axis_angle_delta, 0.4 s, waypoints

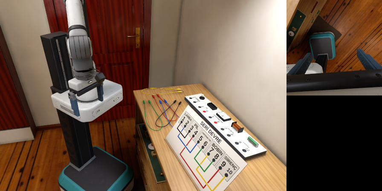R 360 -242 390, 0 0 -100, 1 -100 0, 110. Base. Camera 873 -638 817, -47 71 -53, 82 57 2

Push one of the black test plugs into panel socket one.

position: 0.3 0.3 0.0; rotation: -0.80 0.59 0.14 0.2
base: 2.4 0.4 15.6
